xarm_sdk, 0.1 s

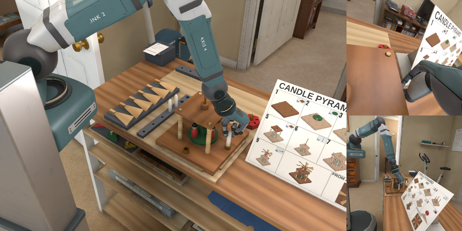R 408 -409 99, 1 19 -98, 46 -87 -17, 3, tips 16 34 124, 17 58 125, 7 45 63. Base. Camera -418 -545 843, 72 30 -63, 38 -92 -1
arm.set_servo_cartesian([407.8, -408.8, 98.7, -170.3, -5.7, 27.1])
arm.set_gripper_position(24)
arm.move_thumb(16.0, 33.9, 123.9)
arm.move_index(16.5, 58.2, 125.2)
arm.move_middle(6.7, 45.0, 62.9)
base.move(0.0, 0.0, 0.0)

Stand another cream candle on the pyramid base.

arm.set_servo_cartesian([408.0, -409.0, 91.4, -170.3, -5.8, 27.1])
arm.set_gripper_position(0)
arm.move_thumb(17.3, 44.7, 120.8)
arm.move_index(17.7, 47.9, 121.8)
arm.move_middle(6.6, 44.6, 63.1)
